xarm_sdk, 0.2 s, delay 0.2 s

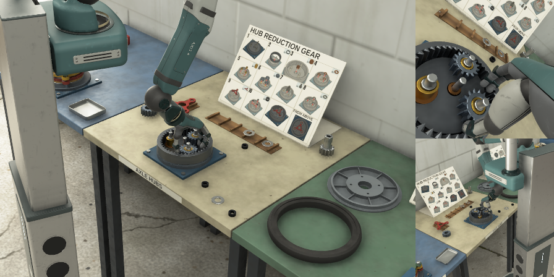R 367 53 64, 0 3 -100, 100 7 0, 65, tips 16 8 124, 24 88 126, 7 87 126. Base. Camera -263 -1368 1084, 37 76 -54, 91 -42 3
arm.set_servo_cartesian([366.6, 53.4, 64.1, -180.0, -2.0, 94.1])
arm.set_gripper_position(576)
arm.move_thumb(15.7, 7.6, 124.2)
arm.move_index(23.5, 87.8, 125.5)
arm.move_middle(6.9, 87.4, 125.8)
base.move(0.0, 0.0, 0.0)

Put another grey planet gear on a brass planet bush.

arm.set_servo_cartesian([362.1, 86.3, 103.4, -179.7, -1.7, 100.9])
arm.set_gripper_position(646)
arm.move_thumb(15.0, 2.0, 123.8)
arm.move_index(23.5, 87.6, 125.5)
arm.move_middle(5.9, 87.4, 124.8)
base.move(-0.1, 0.0, 0.0)
